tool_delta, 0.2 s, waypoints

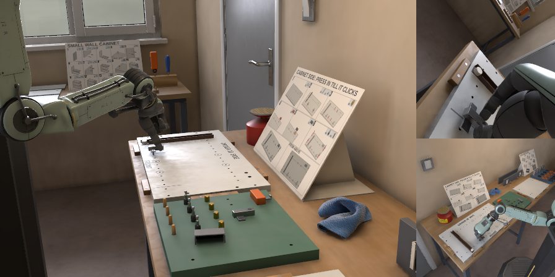R -173 430 1414, 29 95 9, -15 -5 99, 1, tips 20 43 148, 21 72 150, 8 53 80, -13 50 71. Base. Camera 457, -1 28 96, 100 4 0

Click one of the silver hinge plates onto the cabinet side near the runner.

R499500499500500500499t501505499i500496499m500500500r500500500 B500500500
